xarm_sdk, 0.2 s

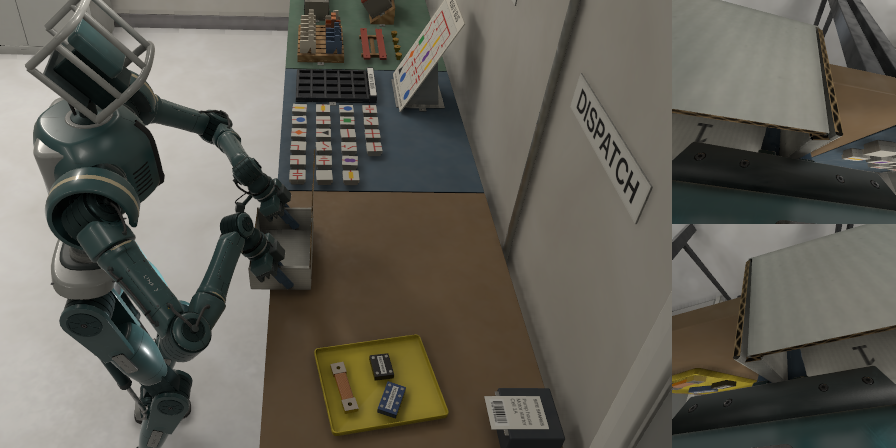R 448 -158 931, 55 -7 -83, 12 99 0, 9. L 480 66 929, 57 -5 -82, 13 99 3, 10. Base. Camera 387 -1314 2125, 11 75 -66, 99 -12 3
right.set_servo_cartesian([448.3, -157.8, 930.8, -179.7, 33.8, 173.1])
right.set_gripper_position(70)
left.set_servo_cartesian([480.0, 65.5, 928.7, 177.6, 34.7, 171.3])
left.set_gripper_position(80)
base.move(0.0, 0.0, 0.0)

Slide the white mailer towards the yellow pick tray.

right.set_servo_cartesian([449.1, -154.9, 932.4, -180.4, 34.6, 173.2])
right.set_gripper_position(0)
left.set_servo_cartesian([483.0, 66.3, 911.7, 175.8, 34.6, 170.6])
left.set_gripper_position(58)
base.move(0.1, 0.1, 0.0)
